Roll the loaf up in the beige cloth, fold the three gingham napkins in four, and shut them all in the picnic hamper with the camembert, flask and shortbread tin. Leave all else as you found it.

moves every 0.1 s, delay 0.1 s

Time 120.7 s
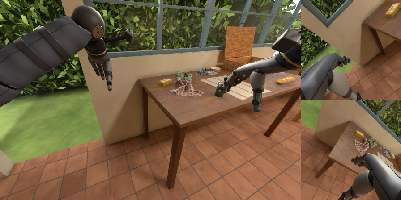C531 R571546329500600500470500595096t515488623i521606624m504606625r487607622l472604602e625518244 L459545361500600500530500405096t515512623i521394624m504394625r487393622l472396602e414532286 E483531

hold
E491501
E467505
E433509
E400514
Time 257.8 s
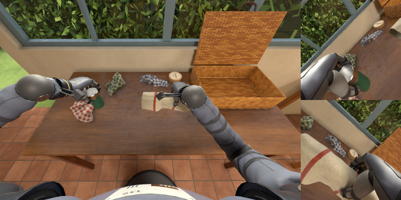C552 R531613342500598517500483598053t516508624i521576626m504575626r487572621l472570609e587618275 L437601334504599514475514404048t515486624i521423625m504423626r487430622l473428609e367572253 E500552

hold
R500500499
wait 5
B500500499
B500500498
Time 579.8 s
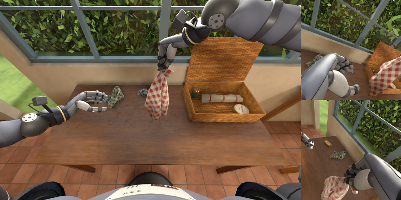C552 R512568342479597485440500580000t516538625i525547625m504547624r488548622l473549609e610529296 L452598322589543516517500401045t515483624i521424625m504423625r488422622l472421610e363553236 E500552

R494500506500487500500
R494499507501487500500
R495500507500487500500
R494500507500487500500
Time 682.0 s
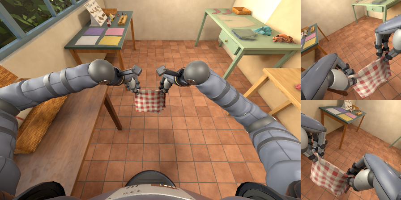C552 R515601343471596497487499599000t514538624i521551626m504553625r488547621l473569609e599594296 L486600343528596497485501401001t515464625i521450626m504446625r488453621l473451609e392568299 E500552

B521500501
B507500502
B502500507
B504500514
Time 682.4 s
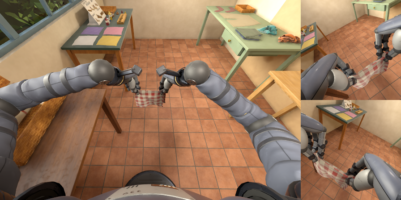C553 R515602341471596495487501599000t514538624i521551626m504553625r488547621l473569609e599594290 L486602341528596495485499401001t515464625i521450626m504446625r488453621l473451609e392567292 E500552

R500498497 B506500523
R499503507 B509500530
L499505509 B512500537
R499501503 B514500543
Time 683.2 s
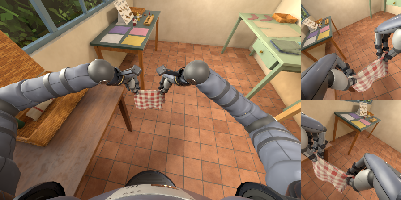C552 R514601343471596496486500599000t514538624i521551626m504553625r488546621l473569609e599594295 L486600343528596496485500401001t515464625i521450626m504446625r488453621l473451609e391568298 E500552

R500501502 B523501570
R499500500 B524501575
B524502579
B525502582
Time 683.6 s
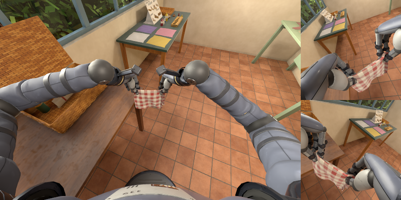C552 R514601342471595495486500599000t514538624i521551626m504553625r488547621l473569609e598594294 L486601342528596496486500401001t515464625i521450626m504446625r488453621l473451609e391568296 E500552

L499500499 B526502582
B527502583
B527502585
B527502586
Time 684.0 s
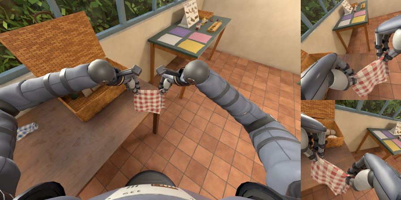C552 R514601342471596496486500599000t514538624i521551626m504553625r488546621l473569609e598594294 L486601342528596497486500401001t515464625i521450626m504446625r488453621l473451609e391568297 E500552

B527502585
B527502584
B526502582
B525502579
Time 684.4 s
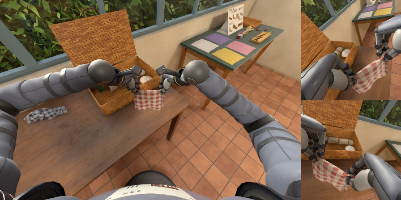C552 R514601342471596495486500599000t514538624i521551626m504553625r488546621l473569609e599594294 L486601342528596496486500401001t514464625i521450626m504446625r488453621l473451609e392568297 E500552

B524502575
B523502572
B522502568
B520502562
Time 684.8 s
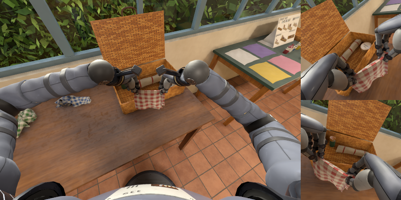C552 R514601342471596495486500599000t514538624i521551626m504553625r488547621l473569609e596594298 L486601342528596496486500401001t514464625i521450626m504446625r488453621l473451609e389568295 E500552

B518502556
B516501551
R501499499 B515501545
B513501539
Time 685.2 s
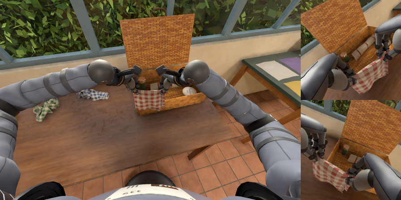C552 R514601342471596495486500599000t514538624i521551626m504553625r488547621l473569609e599594294 L486601342528596496486500401001t514464625i521450626m504446625r488453621l473451609e392568296 E500552

L501500500 B510501532
B508501525
B506501518
R502499499 L501499499500501500500 B503501511
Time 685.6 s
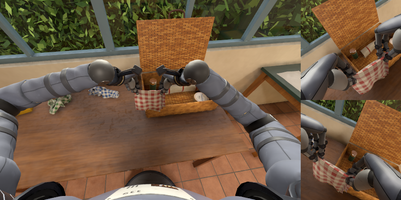C552 R514601342471596495486500599000t514538624i521551626m504553625r488546621l473569609e599594294 L486601342528596496486500401001t514464625i521450626m504446625r488453621l473451609e392568296 E500552

R502500499
L501499499500500500500
hold
hold
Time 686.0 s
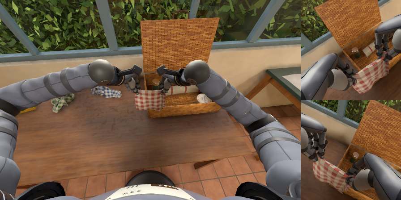C552 R515601342471596496486500599000t514538624i521551626m504553625r488546621l473569609e599594294 L486601342528596496486500401001t514464625i521450626m504446625r488453621l473451609e392568297 E500552

hold
B500500500
hold
hold
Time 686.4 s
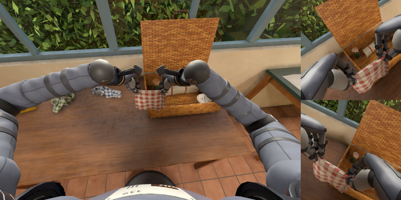C552 R515601342471596496486500599000t514538624i521551626m504553625r488546621l473569609e599594294 L486601342528596496486500401001t514464625i521450626m504446625r488453621l473451609e392568297 E500552

hold
hold
hold
hold
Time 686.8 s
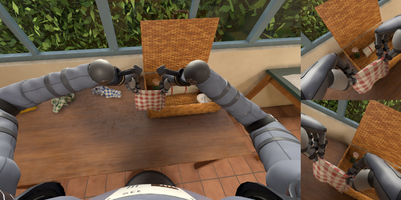C552 R515601342471596496486500599000t514538624i521551626m504553625r488546621l473569609e599594294 L486601342528596496486500401001t514464625i521450626m504446625r488453621l473451609e392568297 E500552

hold
R502500501 L502500500
R504500502 L504500502
R511501505500499500500 L510501504500499500500
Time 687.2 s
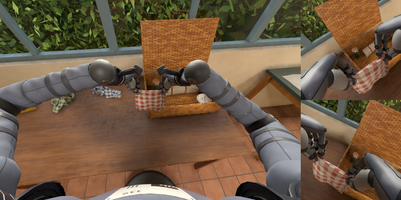C552 R515601343471596496486500599000t514538624i521551626m504553625r488547621l473569609e599594294 L487601343528596496486500401001t514464625i521450626m504446625r488453621l473451609e392568297 E500552

R517501508 L517502507500498500500
R522502510500498500500 L522502508500498500500
R524502511500498500500 L524502509500498500500
R524502511500498500500 L524502509500498500500
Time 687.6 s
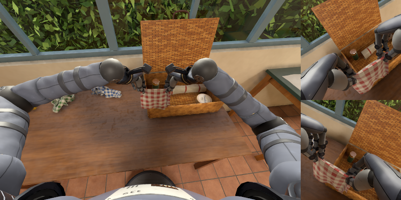C552 R522602346471596495484500599000t514538624i521551626m504553625r488546621l473569609e604593291 L494602346529596497488500401001t514464625i521450626m504446625r488453621l473451609e398569302 E500552

R524502511500498500500 L523502509500498500500
R523501511500498500500 L523502509500498500500
R523502511500498500500 L523502509501498500500
R524502511 L523502509501498500500e524499511
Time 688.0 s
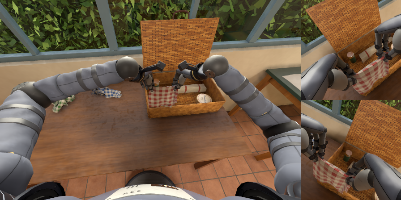C552 R532603351471596494481500598000t514538624i521551626m504553625r488546621l473569609e610591287 L504603350528596497491500400001t514464625i521450626m504446625r488453621l473451609e409570308 E500552

R524502511501498500500 L523502509500498499500e523498510
R524501511501498500500 L523502509500498499500t502487496
R523502511500498500500 L523502509500498500500t502485495i499509496
R523502511500498500500 L523502509500498500500t502484495i499510496m500503499
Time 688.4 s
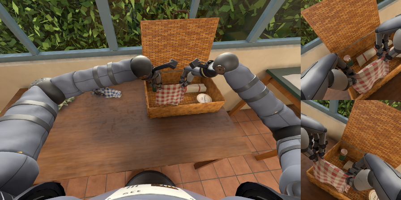C552 R543604356471596494478500598000t514538624i521551626m504553625r488546621l473569609e615589283 L514604354529596498494500400001t514464625i521450626m504446625r488453621l473451609e419570312 E500552

R523502511 L523502509500498500500t502486495i499509496m500502499
R522501510500499500500 L522502508501498500500t502488497i498509497
R519501509500498500500 L519501507501498500500t501489497i498508497
R513501506 L513501505
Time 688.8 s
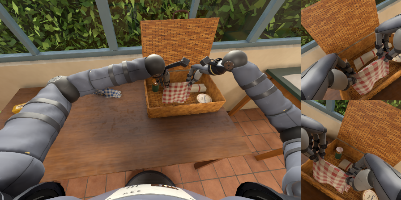C552 R552604361471596493476500597000t514538624i521551626m504553625r488546621l473569609e618587280 L524604358529596499497500400000t514463625i522449626m504446625r488453621l473451609e430571315 E500552

R506500503 L506501503500499499500
R502500501 L501500501
hold
hold
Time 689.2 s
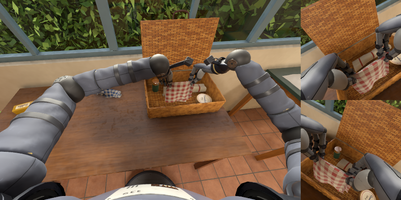C552 R555605362471596493475500597000t514538624i521551626m504553625r488546621l473569609e618587280 L527605359529596499498500400000t514463625i521449626m504446625r488453621l473451609e434571315 E500552

hold
hold
hold
hold
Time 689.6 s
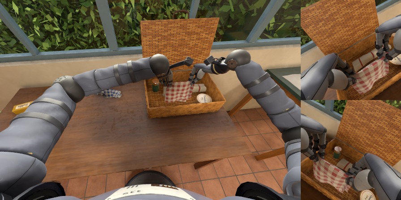C552 R555605362471596493475500597000t514538624i521551626m504553625r488546621l473569609e618587280 L527605359530596499498500400000t514463625i521449626m504446625r488453621l473451609e434571315 E500552

R499502500 L500502499
R500507500e501505500 L500507499e500504501
R500515500e501514500 L500515500e500512501
R500522500e500521500 L500522501e500520500
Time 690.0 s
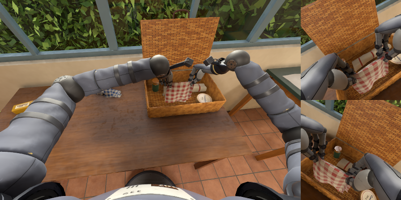C552 R555605362471596493475500597000t514538624i521551626m504553625r488546621l473569609e619587280 L527605359530596499498500400000t514463625i521449626m504446625r488453621l473451609e434571316 E500552

R500527500e500523499 L500527501e500525499
R500525500e500523499 L499526500e500524499
R500521500e500521500 L499522499e500521500
R500519499e500520501 L500519499e500520500
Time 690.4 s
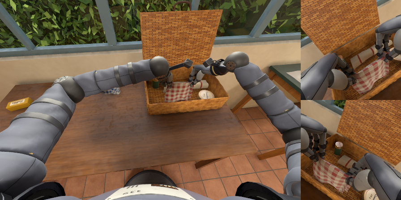C552 R555607362471596493475500597000t514538624i521551626m504553625r488547621l473569609e619586279 L527607359530596499498500400000t514463625i521449626m504446625r488453621l473451609e433570315 E500552

R500520499e500521501 L500519499e501521500
R500522500e500522500 L500522500e500522500
R500520500e499521501 L500521500e500521500
R500514500e500518502 L499515500e500517501
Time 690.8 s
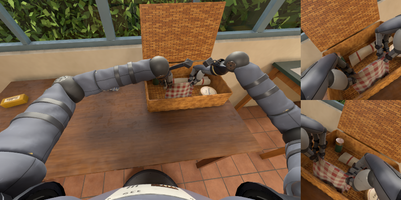C552 R555607362471596493475500597000t514538624i521551626m504553625r488546621l473569609e619586279 L527607359530596499498500400000t514463625i521449626m504446625r488453621l473451609e433570315 E500552

R500506500e500510502 Le500509501
hold
hold
hold
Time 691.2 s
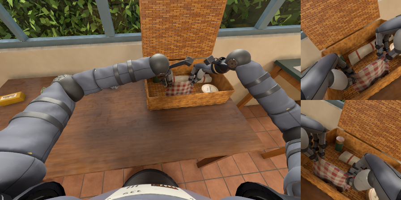C552 R555605362471596493475500597000t514538624i521551626m504553625r488546621l473569609e619586280 L527604359530596499498500400000t514463625i521449626m504446625r488453621l473451609e433570316 E500552

L500501500
hold
hold
hold
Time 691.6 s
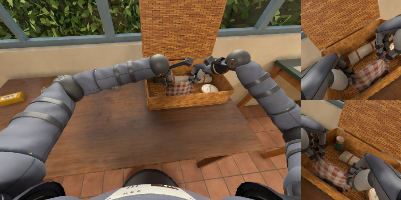C552 R555605362471596493475500597000t514538624i521551626m504553625r488546621l473569609e619586280 L527605359530596499498500400000t514463625i521449626m504446625r488453621l473451609e433570315 E500552

hold
hold
hold
hold
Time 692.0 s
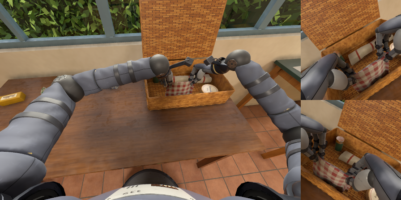C552 R555605362471596493475500597000t514538624i521551626m504553625r488546621l473569609e619586280 L527605359530596499498500400000t514463625i521449626m504446625r488453621l473451609e433570316 E500552

R500501500 L500501500
R500503499 L500503500
R500507499499500499500 L500507499499500500500
R500510499498500499500 L500510499
